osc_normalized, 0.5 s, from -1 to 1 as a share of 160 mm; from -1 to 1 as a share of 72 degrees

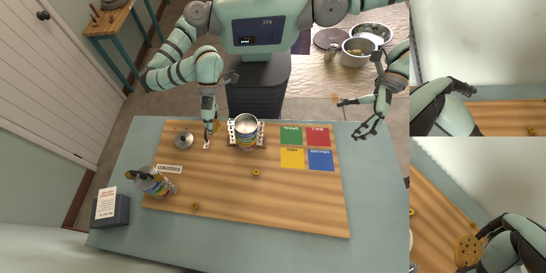R 499 -123 215, 1 -1 -100, 100 -9 1, 35, tips 13 6 105, 13 70 106, 5 37 57. L 481 266 245, 20 -74 -64, -97 -22 -4, 81, tips 13 16 100, 17 -92 103, 3 -95 102. Base. Camera 835 16 775, -44 -25 -86, -17 97 -19

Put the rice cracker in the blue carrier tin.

[-0.254, 0.587, -0.054, 0.000, 0.003, 0.064, 0.51, 0.000, 0.000, 0.000, 0.000, 0.000, 0.000, 0.000, 0.000, 0.000, 0.000, 0.006, -0.001, 0.000, 0.000, 0.000, -1.00, 0.000, 0.000, 0.000, 0.000, 0.000, 0.000, 0.000, 0.000, 0.000, 0.000, 0.000, 0.000]
